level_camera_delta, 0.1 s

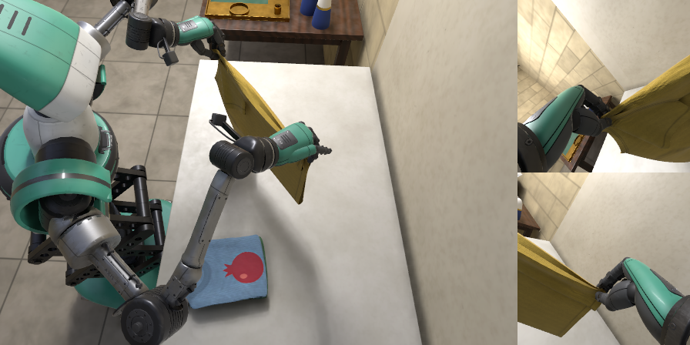R 109 621 449, 39 89 25, 75 -46 47, 1, tips 16 35 124, 21 52 126, 5 51 126, -12 46 122, -28 88 110. L -95 624 769, 39 89 25, -75 46 -47, 0, tips 16 -39 125, 24 -54 126, 5 -53 126, -12 -48 122, -28 -49 109. Camera 974, 2 85 53, 100 -2 0

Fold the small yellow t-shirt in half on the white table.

R500500501499500499499t502532485i497480490m500490495r500500500l500502499 L500501501501499499499t503468484i495520491m501510495r500500500l500499500
